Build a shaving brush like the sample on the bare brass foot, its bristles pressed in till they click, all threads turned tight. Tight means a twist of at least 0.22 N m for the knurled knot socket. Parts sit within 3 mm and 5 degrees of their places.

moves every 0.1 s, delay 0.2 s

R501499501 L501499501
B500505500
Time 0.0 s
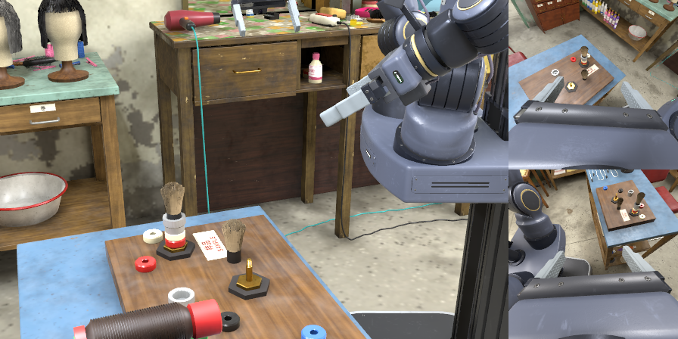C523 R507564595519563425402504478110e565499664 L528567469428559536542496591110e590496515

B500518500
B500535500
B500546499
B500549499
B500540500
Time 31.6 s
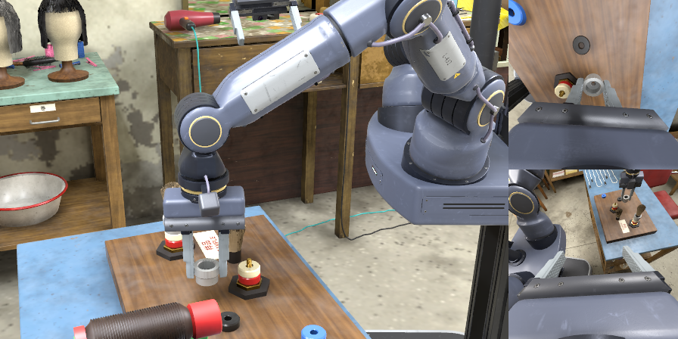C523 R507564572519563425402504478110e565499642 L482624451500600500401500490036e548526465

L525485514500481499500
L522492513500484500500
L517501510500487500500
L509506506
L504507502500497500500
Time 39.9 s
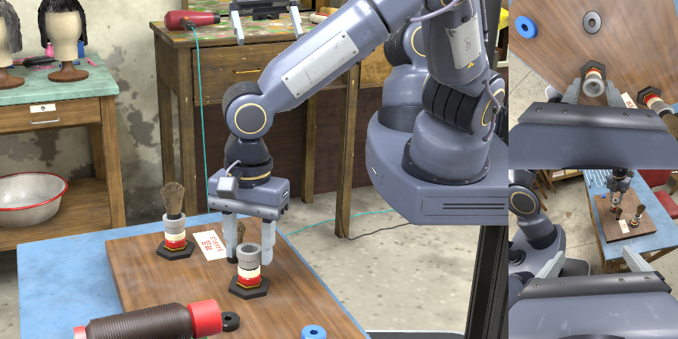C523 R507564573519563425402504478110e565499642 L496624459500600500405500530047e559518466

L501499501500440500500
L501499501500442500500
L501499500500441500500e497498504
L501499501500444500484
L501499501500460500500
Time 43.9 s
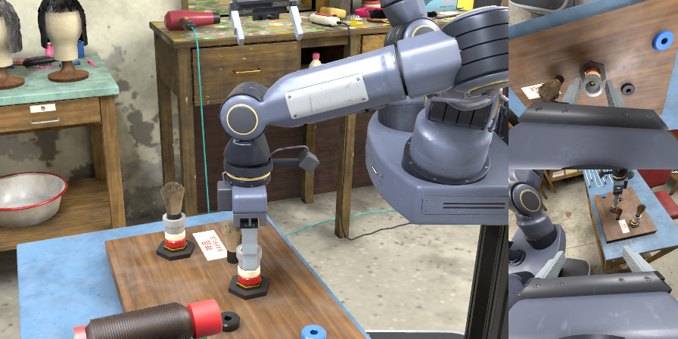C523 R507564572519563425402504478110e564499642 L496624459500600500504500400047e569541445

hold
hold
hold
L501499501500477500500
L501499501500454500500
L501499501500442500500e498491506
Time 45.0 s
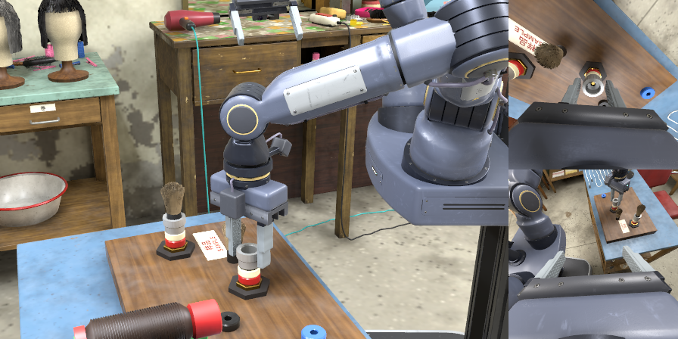C523 R507564572519563425402504478110e565499642 L496624459500600500582500443047e567536448

L501499501500441500500
L500498501499440500500
L501499501499440500500
L501499500500441500500
L502499500500440500500
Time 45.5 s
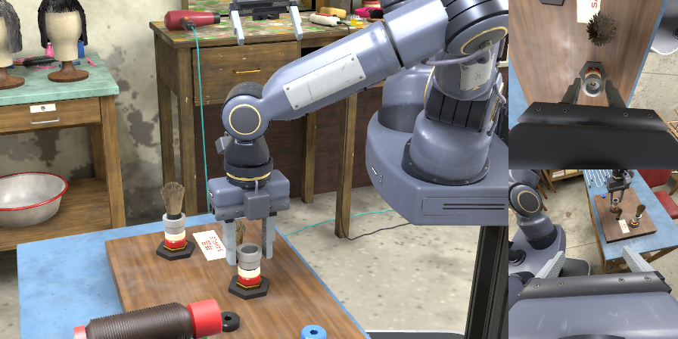C523 R507564572519563425402504478110e565499642 L496624459500600500590500543047e565529453

L501499501500441500500
L501499501500442500500
L501499501500440500500e496493507
L501498500499440500500
L501499501499441500500
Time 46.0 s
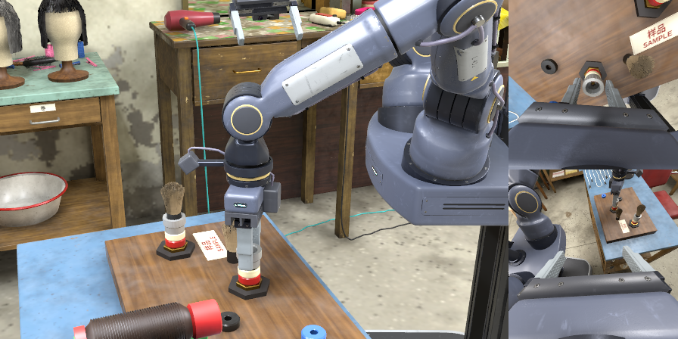C523 R507564573519563425402504478110e565499642 L496624459500600500510500600047e563524458

L500499501500441500500
L501499501500442500500
L501499500500440500500
L501499501499440500500
L501499501499442500500
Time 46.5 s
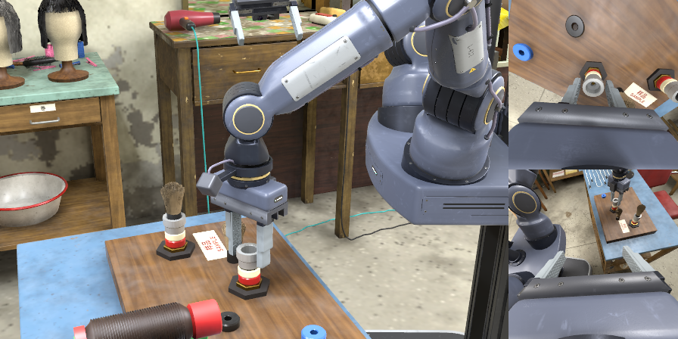C523 R507564573519563425402504478110e565499642 L496624459500600500419500558047e560520463

L501499501500442500500
L501499500500440500500
L501499500500441500500
L501499501500441500500
L501499501500444500485
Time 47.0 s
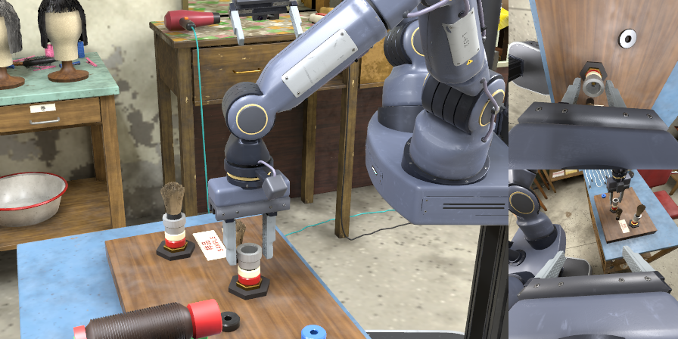C523 R507564573519563425402504478110e565499642 L496624459500600500409500458047e557517468

L501499501500460500500
hold
L501499500500515500500
L501499500500542500500
L501499500500556500500
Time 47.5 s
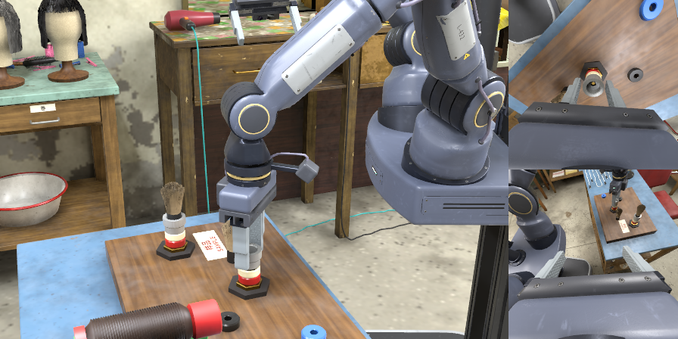C523 R507564573519563425402504478110e565499642 L496624460500600500464500407044e555515472

L501499500500559500500
L501499501500560500494
L501499501500560501500
L501499501500559501500
L501499501500559500500e506509487
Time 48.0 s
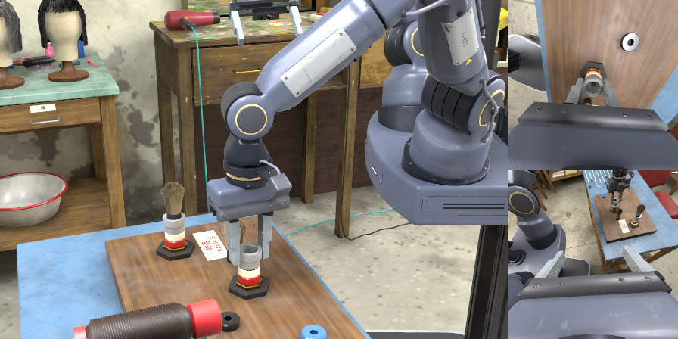C523 R507564573519563425402504478110e565499642 L496624459500600500405500470037e557517468

L501499501500559500500
L501499501500559500500
L501499501500560500500
L501499501500560500500
L501499501501559500500
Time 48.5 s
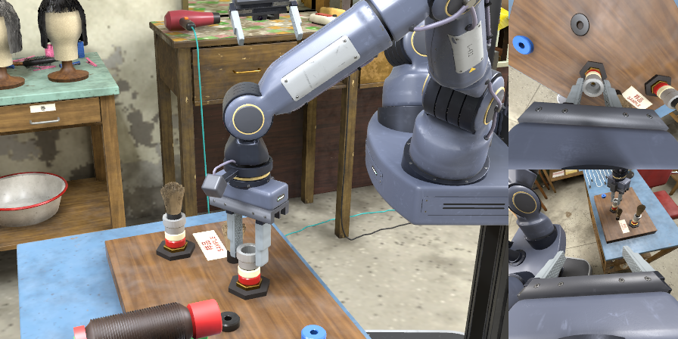C523 R507564572519563425402504478110e565499642 L496624459500600500426500567037e560521462

L501499501501558500500
L501499501500558500500
L501499501500560500500
L501499501501559500500
L501499500501560500500
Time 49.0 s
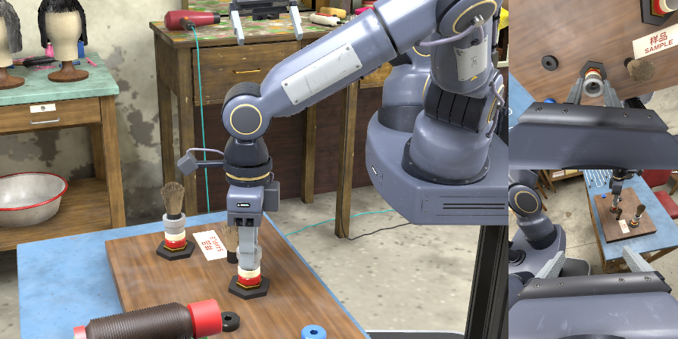C523 R507564572519563425402504478110e565499642 L496624459500600500521500598037e563525457

L501499501501559500500
L501499501500560500500
L501499501500560500500
L501499501500560500500e505515488
L501499501501559500500
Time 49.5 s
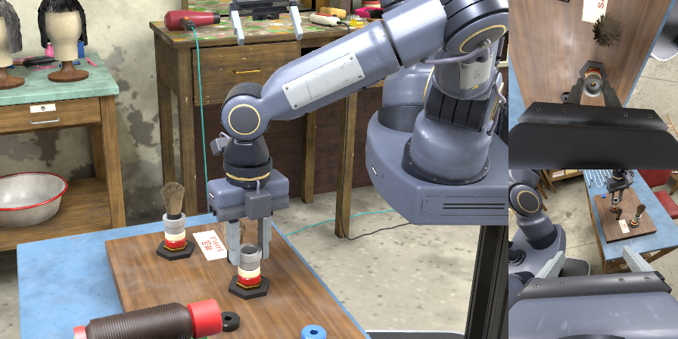C523 R507564572519563425402504478110e565499642 L496624459500600500595500531037e565530452

L502499501501558500500
L501499501500558500500
L501499501500560500500
L501499501500560500500
L501499500500556500511
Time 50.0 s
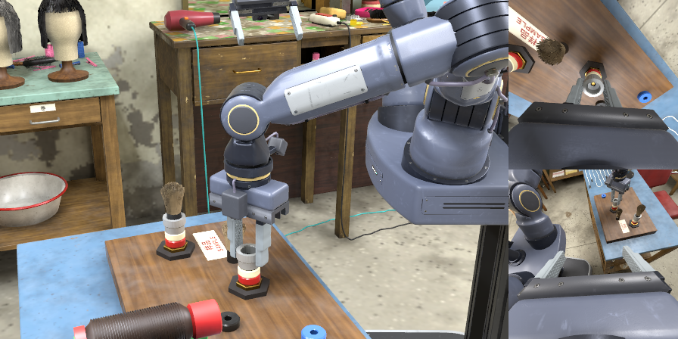C523 R507564572519563425402504478110e565499642 L496624459500600500575500434036e568537447

L501499501500540500500
L501499500500522500500
hold
L501499501
L501499502500500500500
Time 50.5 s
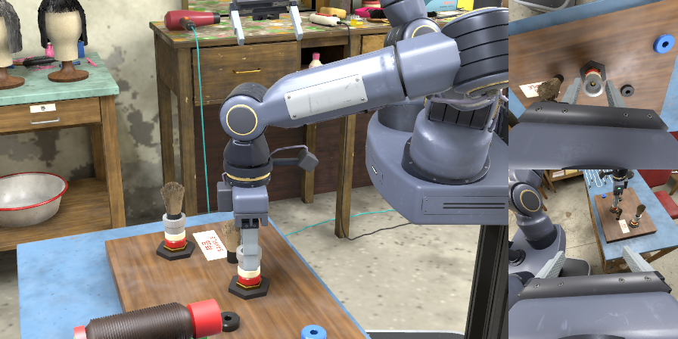C523 R507563572519563425402504478110e564499642 L496624459500600500505500400047e569542445

hold
L501499501
hold
hold
L501499500500477500500
L501499501499454500500
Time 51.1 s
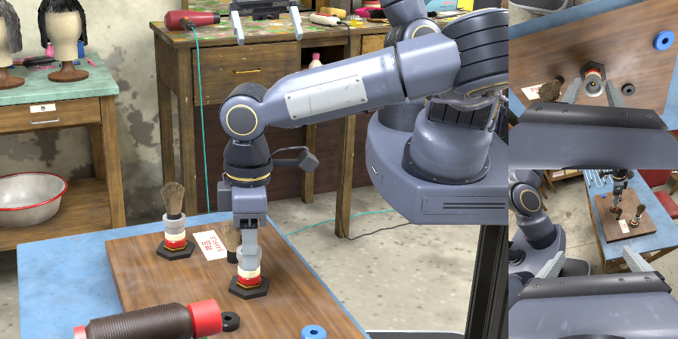C523 R507564572519563425402504478110e564499642 L496624459500600500503500400047e569542445

L501499501499442500500
L501499501500441500500
L501499501500441501500e498491506
L501498500500441500500
L501499501500440500500
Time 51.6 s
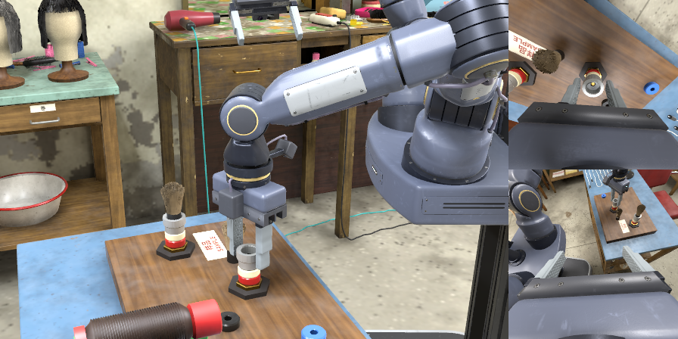C523 R507564573519563425402504478110e564499642 L496624459500600500575500434047e568537447

L500499501500442500500
L501499501500440500500
L501498501500441500500
L501498501499441500500
L501499501499442500500
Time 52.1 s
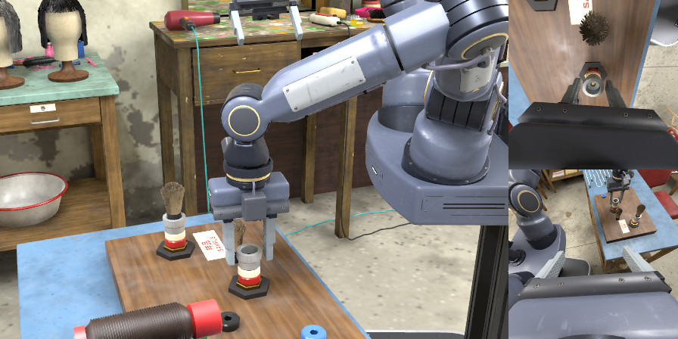C523 R507564572519563425402504478110e565499642 L496624459500600500594500533047e566531451

L501499501500441500500
L501499500500440500500
L501499500500440500500
L501499501499441500500
L501499501499441500500
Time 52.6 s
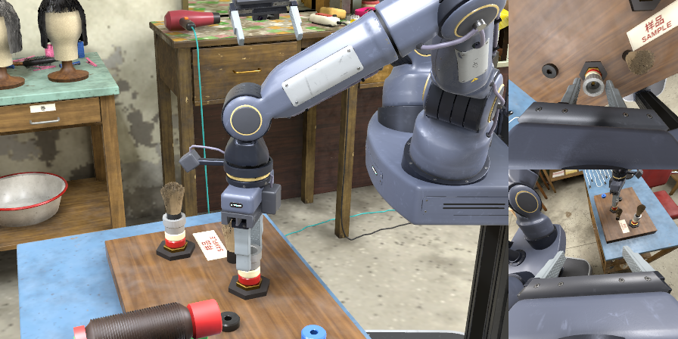C523 R507564572519563425402504478110e565499642 L496624459500600500519500598047e563526457

L501499501500441500500
L501499501500440500500
L501499500500440500500
L501499501499441500500
L501499501499440500500e495495508
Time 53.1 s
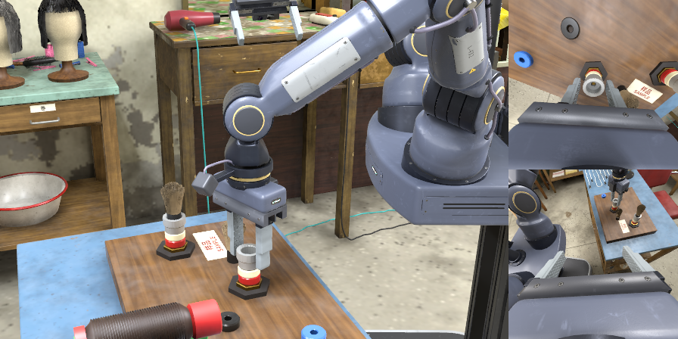C523 R507564572519563425402504478110e565499642 L496624459500600500425500566047e560521462

L500499501499440500500
L501499500500441500500
L501499500500441500500
L501499501500441500500
L501499501500441500500
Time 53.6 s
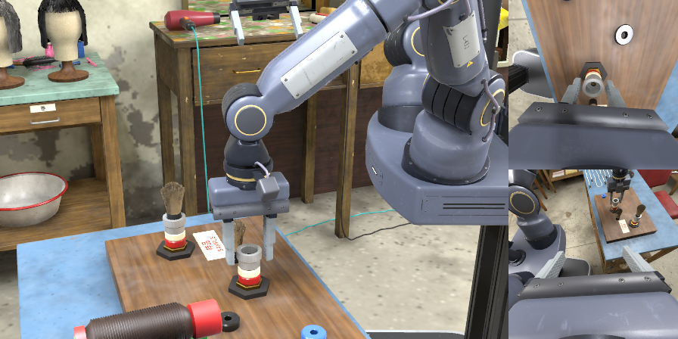C523 R507564573519563425402504478110e565499642 L496624459500600500405500468047e558518467

L501499501500443500484
L501499501500461500500
hold
L501499500500515500500
L501499500500542500500
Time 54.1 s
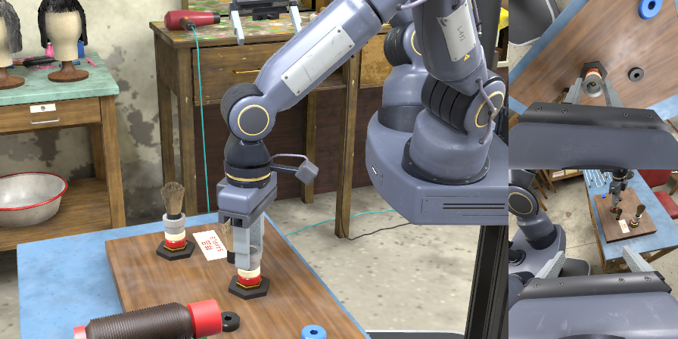C523 R507564573519563425402504478110e565499642 L496624459500600500463500407037e555515471

L501499500500557500500
L501499501500560500494
L501499501500559501500
L501499501500558501500
L501499501500559500500
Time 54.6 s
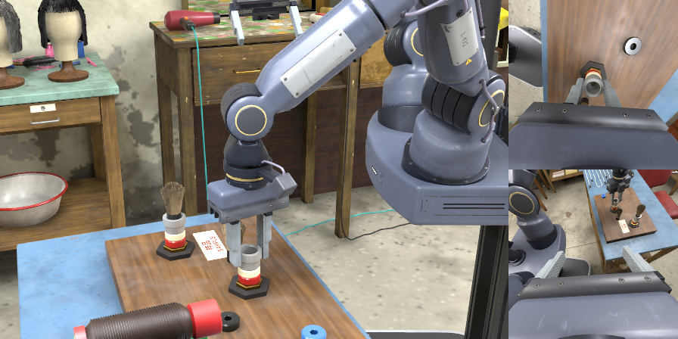C523 R507564573519563425402504478110e565499642 L496624459500600500408500460036e557517468

L501499501500559500500
L501499501500558500500
L501499501500559500500
L501499501500560500500
L501499501501560500500
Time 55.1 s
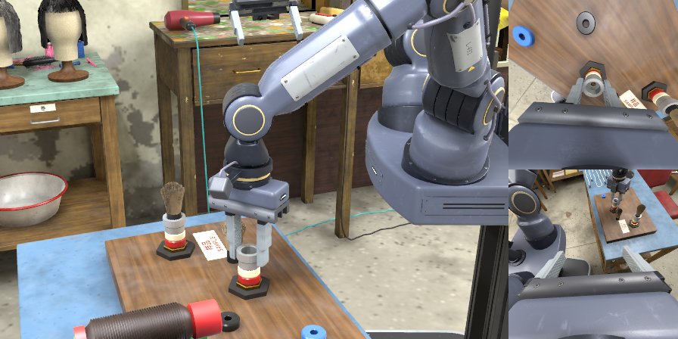C523 R507564573519563425402504478110e565499642 L496624459500600500419500559036e560520463

L501499501501560500500e507511486
L501499500500560500500
L501499501500559501500
L501499501500559500500
L501499501500559500500
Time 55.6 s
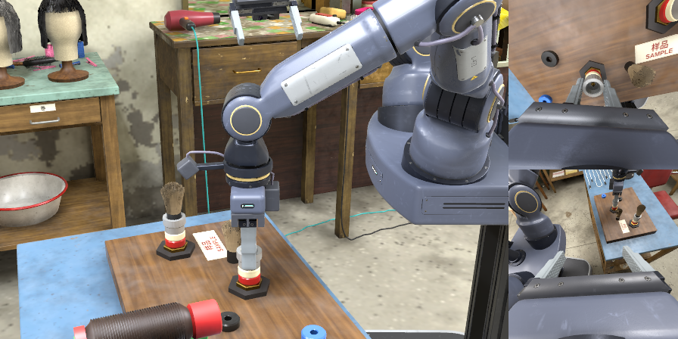C523 R507563572519563425402504478110e565499642 L496624459500600500511500599036e562525458

L501499500501558500500
L501499500501560500500
L501499501500559500500
L501499501500558500500
L501499501500560500500
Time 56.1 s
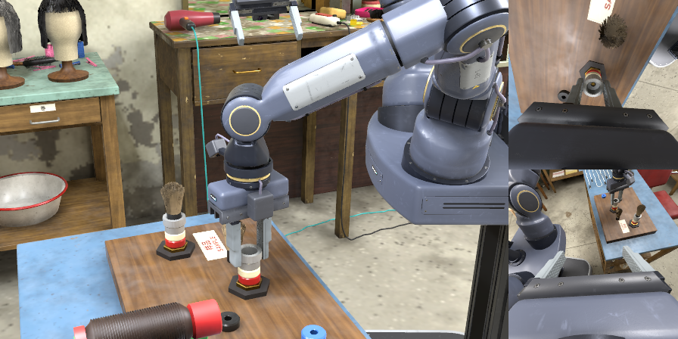C523 R507564572519563425402504478110e565499642 L496624459500600500591500541036e565530453

L501499501500559500500
L501499501500559500500
L501499501500559500500e504516490
L501499501500560500500
L501499501500560500500
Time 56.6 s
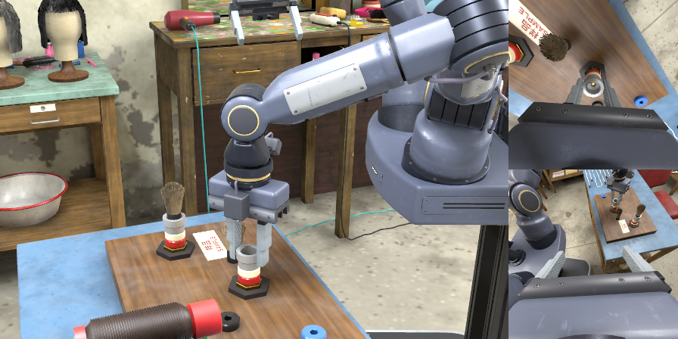C523 R507564572519563425402504478110e565499642 L496625459500600500581500442036e567535448

L501499501500556500511
L501499501500539500500
L501499501500522500500
L501499501500509500500
hold
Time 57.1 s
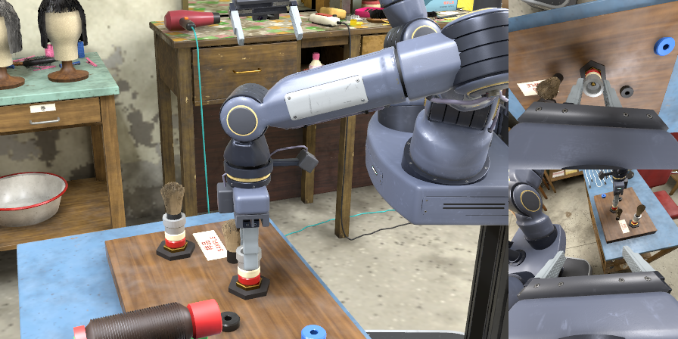C523 R507563572519563425402504478110e565499642 L496625459500600500508500400037e569542445

hold
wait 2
L501499500500476500500
L501499500500453500500
L501499501500441500500
L501499501500441500500
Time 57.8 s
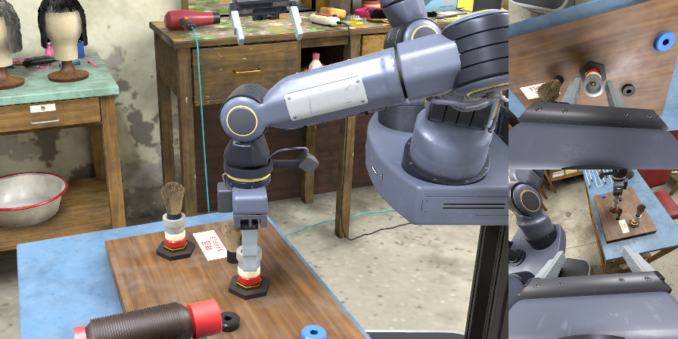C523 R507564572519563425402504478110e565499642 L496625459500600500513500401047e569542445

L501499501500441500500
L501499501500440500500e496490507
L501499501500440500500
L501498501500441500500
L501498501500441500500
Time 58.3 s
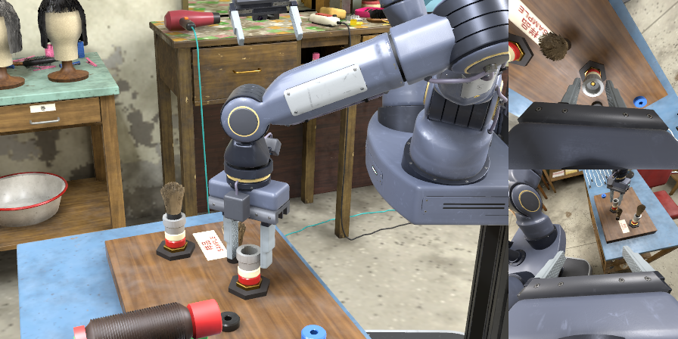C523 R507564573519563425402504478110e565499642 L496625459500600500592500461047e567535449

L501499501500441500500
L501499500500441500500
L501499500499442500500
L501499501499440500500
L501499501500441500500
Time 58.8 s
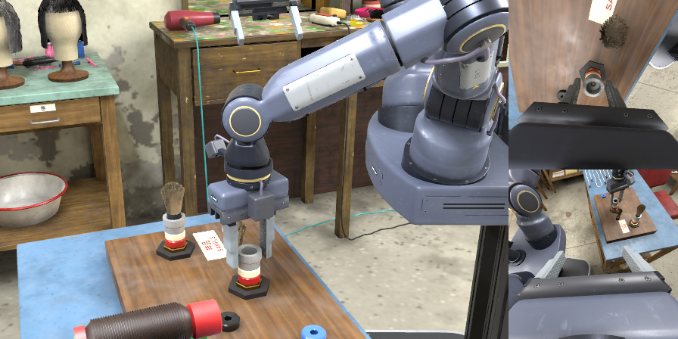C523 R507564573519563425402504478110e565499642 L496625459500600500580500560047e565529453

L501498501500441500500
L501499501500441500500
L501499501500441500500e495494507
L501499500500442500500
L501499500500441500500
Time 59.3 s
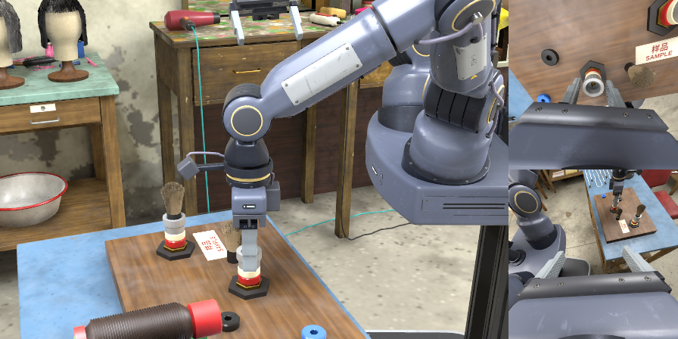C523 R507564572519563425402504478110e565499642 L496625459500600500487500599047e562524459

L501499501499440500500
L501499501499440500500
L501499501500440500500
L501499500500441500500
L501499500500440500500
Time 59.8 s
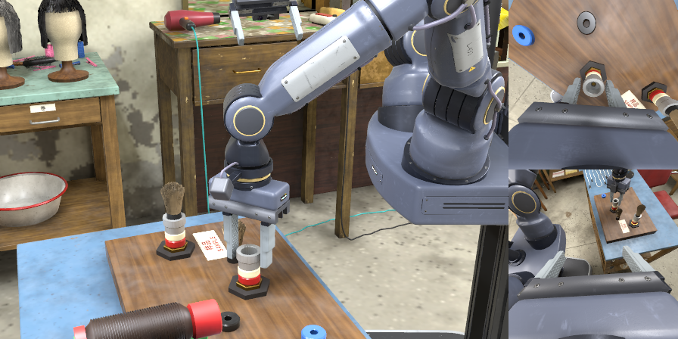C523 R507564573519563425402504478110e565499642 L496625459500600500408500540047e559520463

L501499501500441500500
L501499501500441500500
L501499501500441500500
L501499501500443500481
L501499501500461500500
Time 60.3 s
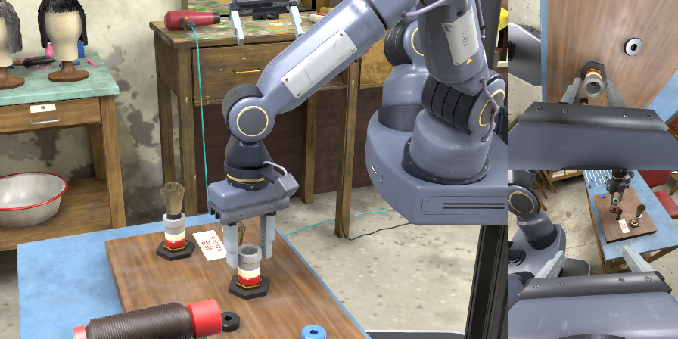C523 R507564573519563425402504478110e565499642 L496625459500600500419500441047e556517469

L501499501500478500500
L501499500500492500500
L501499500
hold
hold
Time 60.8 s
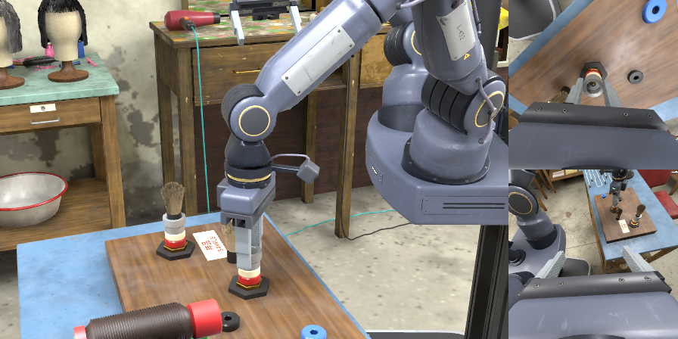C523 R507564573519563425402504478110e565499642 L496625459500600500467500406037e555515472

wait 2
L501499501499522500500
L501499501499544500500
L501499500500556500500
L501499500500556500500
L501499500500556500500
